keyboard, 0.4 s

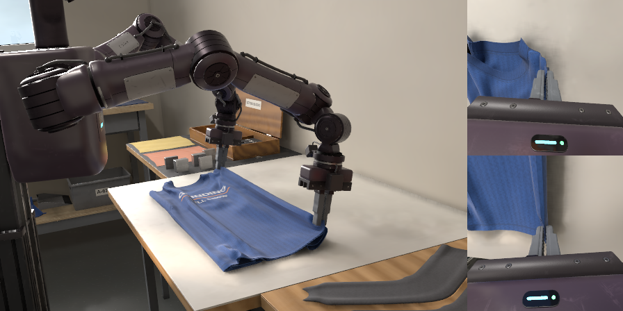R 162 428 1150, -19 98 -8, 90 21 38, 4. L -77 428 1721, -20 98 -8, 90 21 38, 3. Base. Camera 1307, -2 22 97, 100 8 0

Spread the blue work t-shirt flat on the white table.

R> d14 f21 w6 i1 l2 x4 L> d13 f21 w5 i1 l2 x3
